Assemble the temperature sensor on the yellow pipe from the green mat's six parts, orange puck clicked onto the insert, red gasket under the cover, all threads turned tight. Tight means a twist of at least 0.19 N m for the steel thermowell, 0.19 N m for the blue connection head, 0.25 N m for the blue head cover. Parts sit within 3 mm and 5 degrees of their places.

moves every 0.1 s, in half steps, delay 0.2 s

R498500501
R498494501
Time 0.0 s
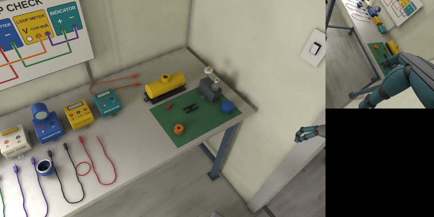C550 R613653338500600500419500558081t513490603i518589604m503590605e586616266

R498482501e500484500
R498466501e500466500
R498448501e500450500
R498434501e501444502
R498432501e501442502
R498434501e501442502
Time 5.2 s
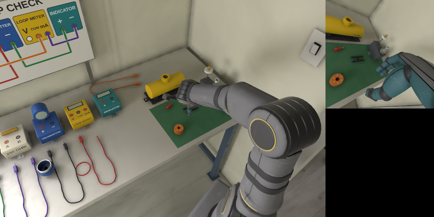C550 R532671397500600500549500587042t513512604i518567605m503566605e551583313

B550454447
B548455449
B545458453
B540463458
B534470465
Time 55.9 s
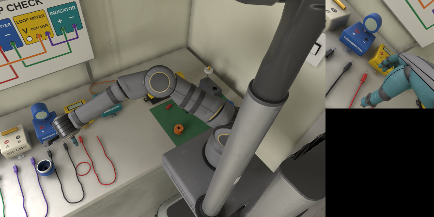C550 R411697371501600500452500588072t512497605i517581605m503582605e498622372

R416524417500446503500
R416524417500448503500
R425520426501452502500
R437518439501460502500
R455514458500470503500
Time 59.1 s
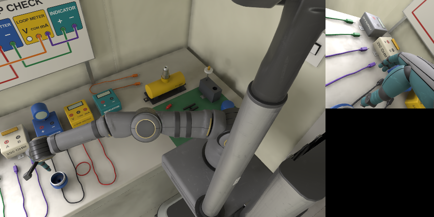C550 R390703350500600500418500557072t512497605i517581605m503582605e490643352

R574498452500468500500
R583514448499470498500
R576518455499474498500
R557514467499480498500
R537510479
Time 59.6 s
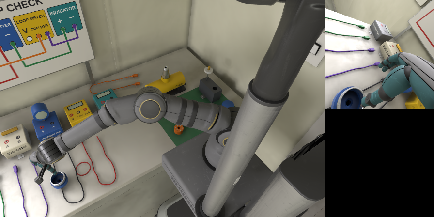C550 R401702342499600501408499540072t512497605i517581605m503582605e494623358

R521506488499492498500
hold
hold
hold
hold
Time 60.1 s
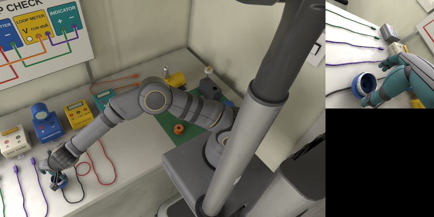C550 R406703339500600500406500534072t512497605i517581605m503582605e496620359

R501512502
R501526502
R501540502
R501544502t500502500i500496500m500497500
R501544502t500505500m500496500
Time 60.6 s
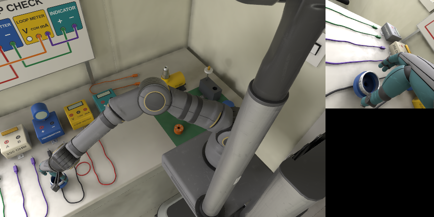C550 R406707339500600500406500534072t512497605i517581605m503582605e495621358

R501536502t500501500i500498500m500499500
R501524502t500505501i500496501m500498500
R501512502t500501500i500499500
Rt500503500i500497500
Rt500506500i500495500m500498500
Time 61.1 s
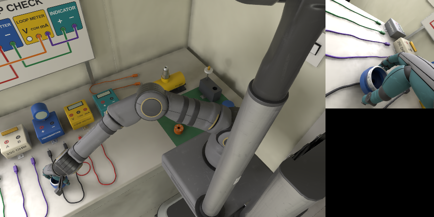C550 R406713339500600500406500534063t512501605i517576606m503578605e494625357

Rt500501500i500496500m500495500
Rt500502500i500495500m500495500
Rt500502499i500501500m500495500
Rm500495500
Rt500497500m500495500
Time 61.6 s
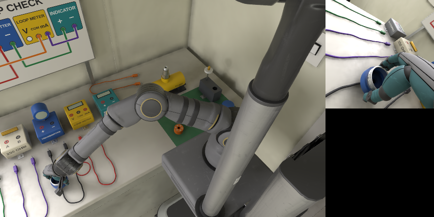C550 R406714339500600500406500534055t513505605i517573605m503572605e494625357

Rt500503500i500496500m500499500
Rt500509501i500493500m500498500
Rt501515500i500491500
R501488502m500497500
R501476502i500492499m500496499
R501456502m500495499
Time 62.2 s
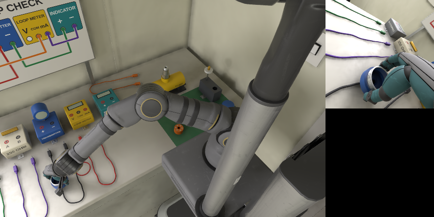C550 R406713339500600500406500534053t513506605i518571606m503572606e494625357

R501442502
R501438502t500512499
R501442502
R501458502
hold
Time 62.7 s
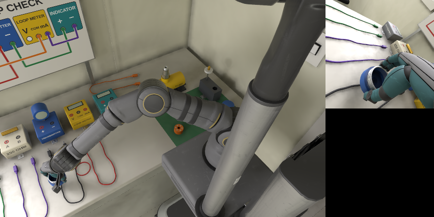C550 R405704339500600500406500534052t513506605i518571605m503571605e496620358

hold
hold
hold
R507476510500496500500e507488517
R518458522500492500500
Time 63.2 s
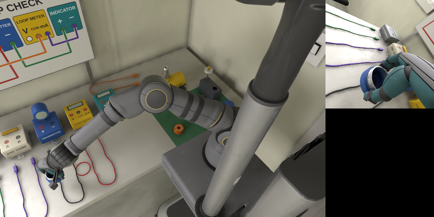C550 R406701339500600500406500534052t513506605i518571605m503571605e496619359

R539450551500486500500
R563454578500482500500
R579462601500480500500
R590466613500480500500
R593468616502480499500
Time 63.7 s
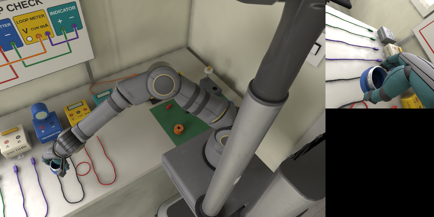C550 R413694348500600500403500526052t513506605i518571605m503571605e505608367

R595470616502478499500
R595470619502478499500
R596470618500478500500e602470574
R595470619500478500500e608488585
R594470617500478500500e616506597
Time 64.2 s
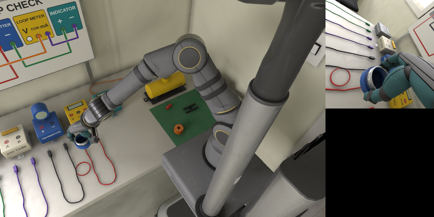C550 R434687373500600501401500510052t513506605i518571605m503571605e523597378

R594470617500478500500e623524599
R594468617500478500500e630540599
R593466620500478500500e632554592
R593464620500478500500e633566582
R593464620500478500500e626576567
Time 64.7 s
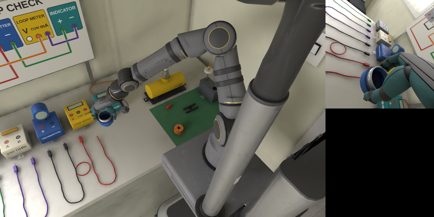C550 R452682395500600501400500495052t513506605i518571605m503571605e547601396

R595466619500478500500e618578551
R595466619500478500500e604580539
R594466617500478500500
R594468617500478500500
R594470617500480500500
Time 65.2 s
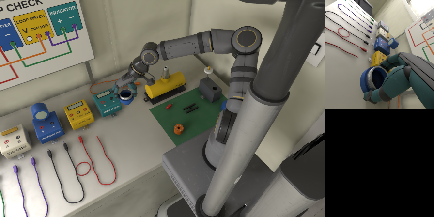C550 R470675417500600502402500481052t513506605i518571605m503571605e569615406

R595470619500480500500
R595470619500478500500
R595470619499478498500e514544512
R594470617499478498500
R593470616499478498500
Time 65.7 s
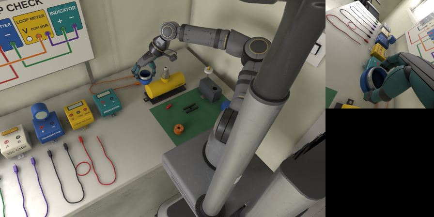C550 R487670438499600502405500468052t513506605i518571605m503571605e578625408

R588474609500480500500
R572488591500480500500
R556506568500484500500
R535520542500488500500
R518522522499492498500
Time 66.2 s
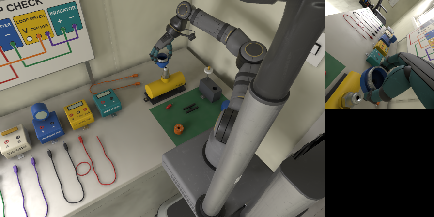C550 R504667458499600501411499455052t513506605i518571605m503571605e575630411

R507516510
hold
R500502500502500499500
R500500500
hold
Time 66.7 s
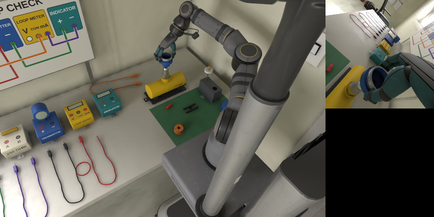C550 R505670460499600501412500452052t513506605i518571605m503571605e573631412

hold
R500498500
hold
R499498498
hold
hold
Ri499492500m501496499
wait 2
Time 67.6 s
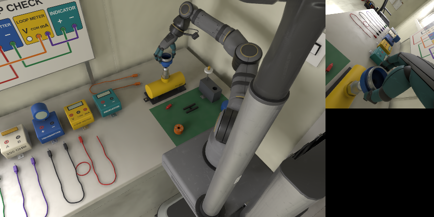C550 R505670460499600502412500452053t513506605i518571605m503571605e573631412

R499508498498500501500
R499518498497500500500
R499524498
R499522498
R500516500
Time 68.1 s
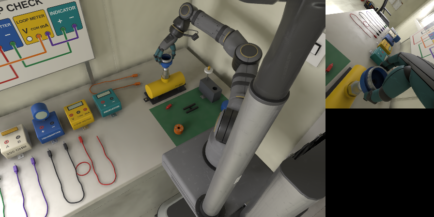C550 R505672460499600501412500453053t513506605i517571605m504571605e573632412

R500512500
R500508500
R500504500500504500500
R500500500500522500500e523500494
R500500500499548498500
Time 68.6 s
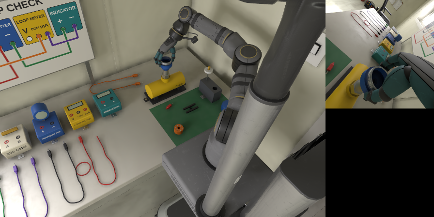C550 R505674460500600500412500453053t512506605i517571605m504571605e574633412

R498500501500584500500
R498500501500614500500
R498500501501634502500e566406431
R497500500500642503500
R497502500500646503500
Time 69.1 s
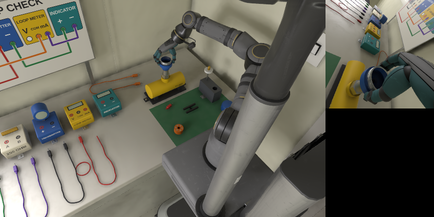C550 R505674460502600501401501516053t512505605i518571605m504571605e585625405

R496504498500646503500
R497506500500648503500e345334397
R500502500500648503500
R502496503502650503500t504512500
R505488507504650502500
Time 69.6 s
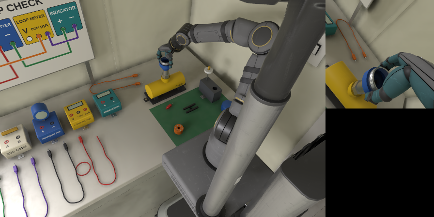C550 R504676460501600498459503591051t511508604i517571605m504572605e567594388

R503488505506650501500e409506511
R502490506504650499500t500508499i499490499m500493499
R502490503503650498500
R502490503502650496500
R502492499500650497500t499512500i500493500m500496500
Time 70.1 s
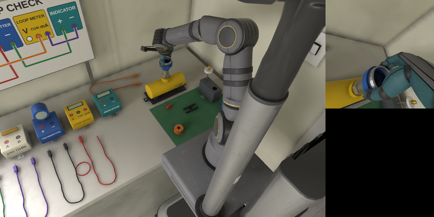C550 R505675461498600499556502583051t514506605i517570605m504570605e548594389

R502492496500648497500e422592566
R502494496500648497500e427604562
R504496495499644498500
R504496495499624498500
R503496493499598498500
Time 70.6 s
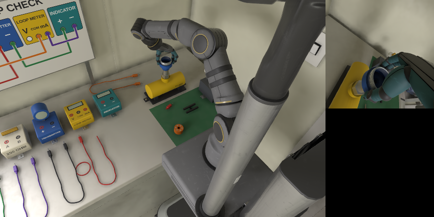C550 R505675461499600500600501497051t513507605i518571606m504572606e533612402

R501496494499562498500
hold
hold
hold
Rt498510499
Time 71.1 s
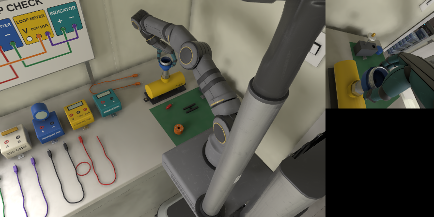C550 R505675461500600500593500462052t514507605i518571606m504572606e527624406

R499496498500500500500
hold
hold
hold
hold
